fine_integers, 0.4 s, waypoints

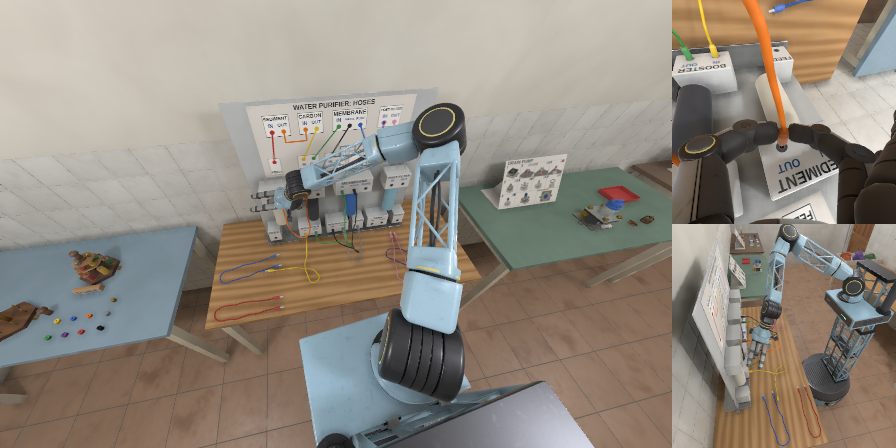R 780 222 1148, 49 29 -82, 5 93 37, 8, tips 0 -17 157, 30 126 155, 0 14 159, -30 126 155. Base. Head -16 50. Camera 14 183 1892, 62 -18 -77, -28 -96 0
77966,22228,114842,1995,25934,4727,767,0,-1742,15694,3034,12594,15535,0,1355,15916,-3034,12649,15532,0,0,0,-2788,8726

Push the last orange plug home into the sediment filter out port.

78126,22390,114719,2057,25675,3333,0,0,-166,14781,3034,12599,15528,0,-1320,14101,-3034,12652,15548,17,0,1,-2784,8724
